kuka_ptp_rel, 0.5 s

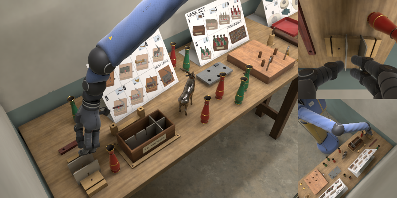R joints 91 3 -125 74 -32 11 7, 856 227 934, 7 40 -91, -95 30 6, 12, tips 0 -18 176, 15 17 178, -15 17 178. Torso joints 892. Base. Camera 280 539 1748, 45 -56 -70, -81 -58 -5

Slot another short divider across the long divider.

PTP_REL {A1 -0.09, A2 -0.30, A3 -0.15, A4 -0.53, A5 -0.13, A6 0.62, A7 -0.36}
